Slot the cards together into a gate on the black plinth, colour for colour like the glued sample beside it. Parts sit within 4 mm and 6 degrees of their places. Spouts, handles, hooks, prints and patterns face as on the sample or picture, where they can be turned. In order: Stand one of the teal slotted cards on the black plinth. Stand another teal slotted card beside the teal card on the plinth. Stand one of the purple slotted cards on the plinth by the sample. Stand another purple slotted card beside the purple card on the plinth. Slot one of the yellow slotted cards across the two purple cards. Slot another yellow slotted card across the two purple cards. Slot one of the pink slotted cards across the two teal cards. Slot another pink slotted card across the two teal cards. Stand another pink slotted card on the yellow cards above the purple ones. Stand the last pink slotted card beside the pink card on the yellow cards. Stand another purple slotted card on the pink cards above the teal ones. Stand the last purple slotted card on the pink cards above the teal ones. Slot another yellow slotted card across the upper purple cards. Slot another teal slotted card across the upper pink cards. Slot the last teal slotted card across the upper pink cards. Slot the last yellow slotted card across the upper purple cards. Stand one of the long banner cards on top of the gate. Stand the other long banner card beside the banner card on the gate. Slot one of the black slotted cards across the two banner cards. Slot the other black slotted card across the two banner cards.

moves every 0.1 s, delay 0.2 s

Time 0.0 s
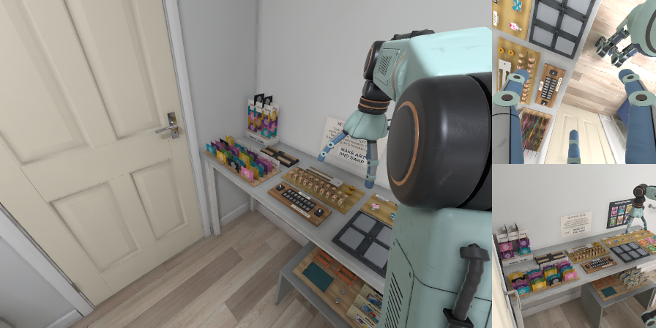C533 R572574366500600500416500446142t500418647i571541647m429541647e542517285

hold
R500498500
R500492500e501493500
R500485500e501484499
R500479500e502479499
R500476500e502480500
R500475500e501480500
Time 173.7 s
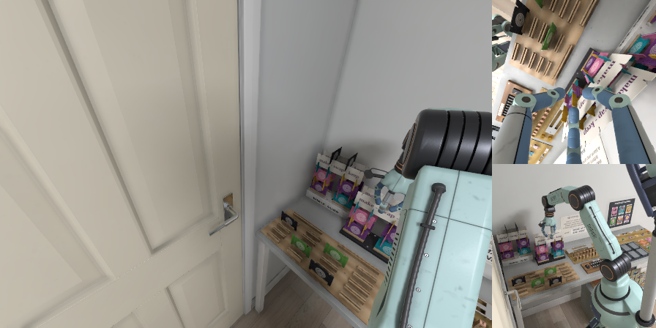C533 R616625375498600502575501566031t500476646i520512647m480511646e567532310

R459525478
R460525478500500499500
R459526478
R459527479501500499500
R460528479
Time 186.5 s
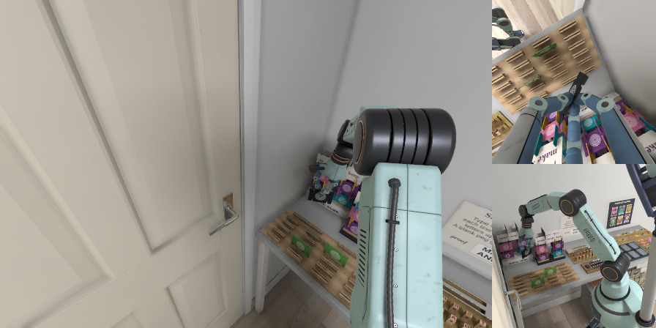C533 R577623398484598507521497598000t500491646i505503645m495503645e557534317

R545472487499479500500
R545475487499479500500
R545475486499479499500
R546477485498479499500
R547479485498478500500
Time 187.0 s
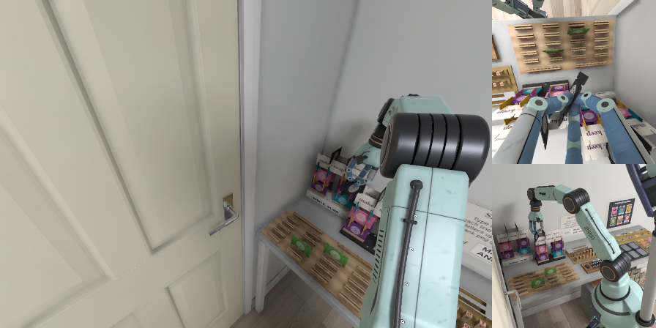C533 R599608391483599500484498599000t500491646i505503645m495503645e566536317

R549483486499478500500
R549489486499479499500
R544500487499482499500
R537511489499485500500
R527523492500489500500
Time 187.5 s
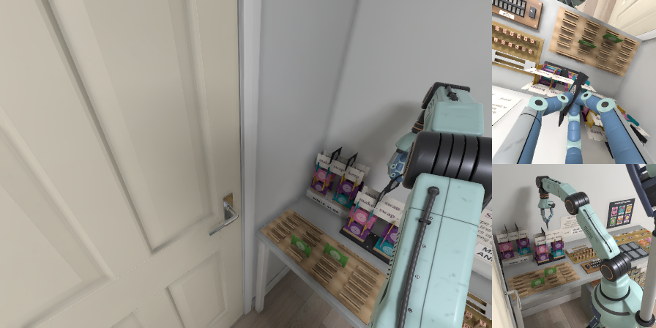C533 R625598382486599491446500584000t500491646i505503645m495503645e581546320

R516531495500494499500
R506528498500497499500
R501520500
R500512500
R500507500
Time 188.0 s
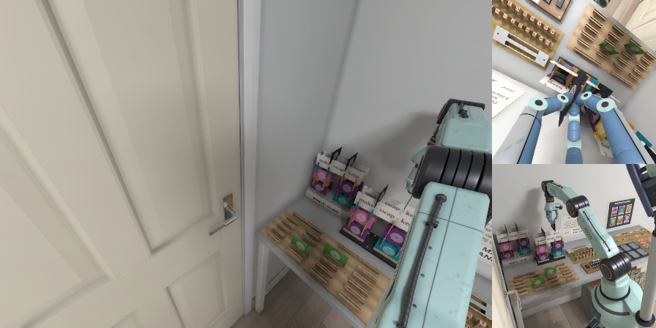C533 R638610378487598488432500573000t500491646i505503645m495503645e588552321

hold
hold
hold
R500501501499501501500
R499503502499503501500
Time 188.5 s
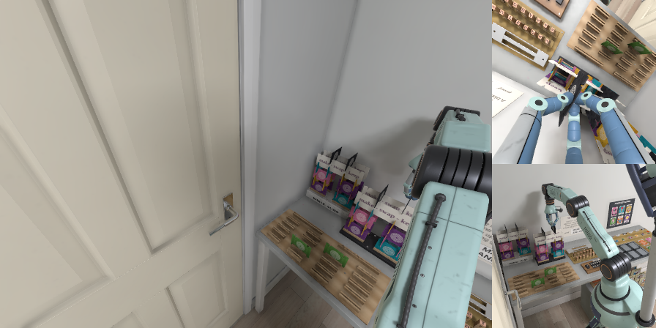C533 R638613378488599488432500573000t500491646i505503645m495503645e588552321

R499505502499503501500
R499505500
R500505500
R500505500
R500505500
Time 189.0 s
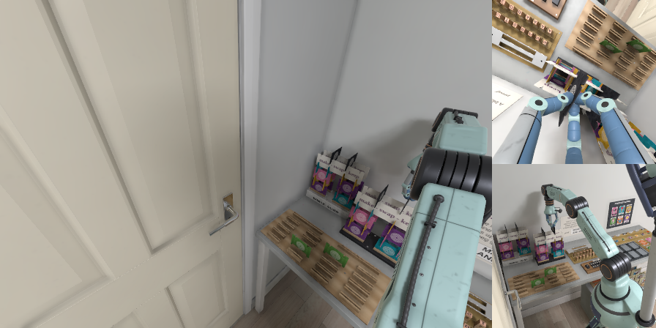C533 R638615379486598487434501575000t500491646i505503645m495503645e589554322

R500504500
R500504500
R500504500
R500504500
R500505501
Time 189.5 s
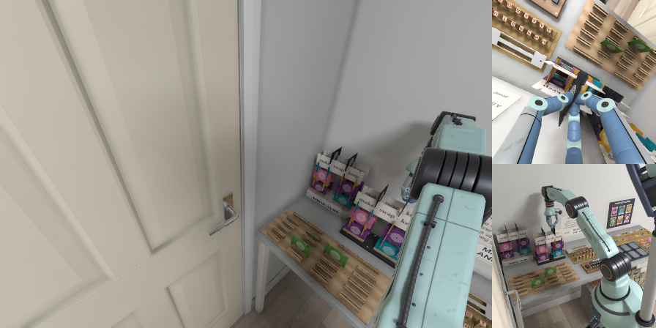C533 R638617379486598487434500575000t500491646i505503645m495503645e589554322

R499505501499500499500
R499505501498500499500
R500504500
R500502500
hold
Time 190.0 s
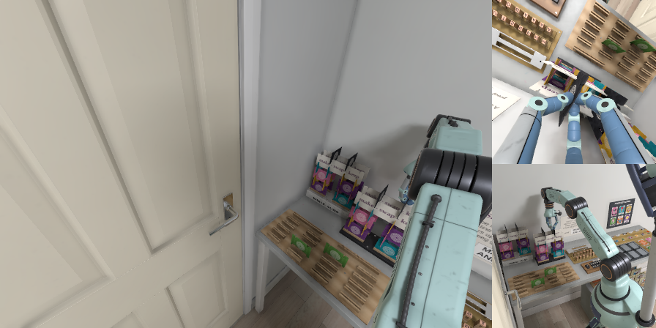C533 R638620379487598486434502575000t500491646i505503645m495503645e588555323

R500500500
hold
Rt500513493i484491489m516491489
R500499500t500499500i499500500m501500500
Rt500498500i502501500m498501500
